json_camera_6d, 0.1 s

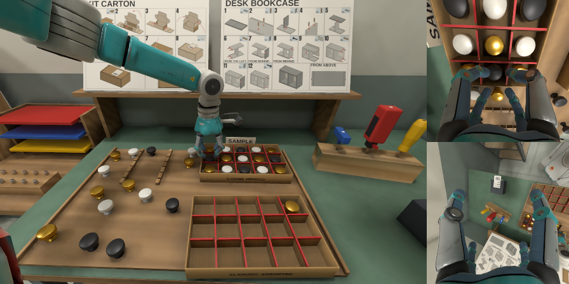R 287 -255 99, 42 78 47, -72 -3 69, 126, tips 0 -73 123, 72 0 123, 0 72 123, -72 0 123. L -12 29 576, 1 85 53, 71 36 -60, 41, tips 0 27 123, 27 0 123, 0 -27 123, -27 0 123. Base. Head 37 32. Camera 406, 0 -85 -53
{"right": {"position": [0.287, -0.255, 0.099], "rotation": [-0.549, 0.631, -0.548, -0.722, -0.029, 0.691], "gripper": 0.126, "thumb": [0.000, -0.073, 0.123], "index": [0.072, 0.000, 0.123], "middle": [0.000, 0.072, 0.123], "ring": [-0.072, 0.000, 0.123]}, "left": {"position": [-0.012, 0.029, 0.576], "rotation": [0.702, -0.385, 0.599, 0.712, 0.363, -0.601], "gripper": 0.041, "thumb": [0.000, 0.027, 0.123], "index": [0.027, 0.000, 0.123], "middle": [0.000, -0.027, 0.123], "ring": [-0.027, 0.000, 0.123]}, "base": [0.000, 0.000, 0.000], "head": [0.647, 0.560]}

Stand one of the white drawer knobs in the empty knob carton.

{"right": {"position": [0.287, -0.255, 0.099], "rotation": [-0.549, 0.631, -0.548, -0.722, -0.029, 0.691], "gripper": 0.126, "thumb": [0.000, -0.073, 0.123], "index": [0.072, 0.000, 0.123], "middle": [0.000, 0.072, 0.123], "ring": [-0.072, 0.000, 0.123]}, "left": {"position": [-0.050, 0.011, 0.605], "rotation": [0.702, -0.385, 0.599, 0.712, 0.364, -0.600], "gripper": 0.042, "thumb": [0.000, 0.028, 0.123], "index": [0.027, 0.000, 0.123], "middle": [0.000, -0.027, 0.123], "ring": [-0.027, 0.000, 0.123]}, "base": [0.000, 0.000, 0.000], "head": [0.646, 0.560]}
